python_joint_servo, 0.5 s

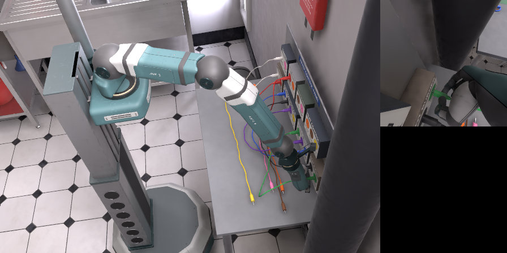R joints 25 81 68 9 85, 669 -250 107, 49 43 -76, -8 -84 -53, 0, tips 17 36 106, 18 57 108, 7 45 64. Torso joints 900. Camera 326 -975 1359, -4 64 -76, 99 -9 -13
arm.servo_j([0.441, 1.406, 1.187, 0.158, 1.489])
arm.gripper.move(0.000)
arm.move_thumb(0.017, 0.036, 0.106)
arm.move_index(0.018, 0.057, 0.108)
arm.move_middle(0.007, 0.045, 0.064)
torso.move(0.900)

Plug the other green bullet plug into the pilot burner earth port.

arm.servo_j([0.429, 1.435, 1.109, 0.209, 1.501])
arm.move_thumb(0.022, 0.062, 0.087)
arm.move_index(0.025, 0.033, 0.089)
arm.move_middle(0.007, 0.045, 0.063)
